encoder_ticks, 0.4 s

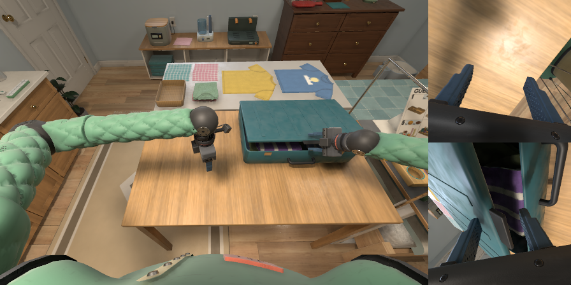R joints 69 83 -103 121 -137 23 -34, 626 -443 976, 60 34 -73, -77 0 -64, 53. L joints 60 36 -83 128 64 -96 15, 507 15 1022, 0 0 -100, -96 -27 0, 71. Torso joints 867. Base. Head 0 52. Camera 120 -23 1621, 62 1 -79, 0 -100 -1
2831,2990,877,3422,488,2310,1661,53,2729,2454,1107,3504,2780,960,2216,71,867,0,0,2048,2047,2640

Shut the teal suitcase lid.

2816,2980,856,3411,383,2284,1747,56,2730,2455,1107,3505,2781,960,2217,71,866,0,0,2048,2047,2640
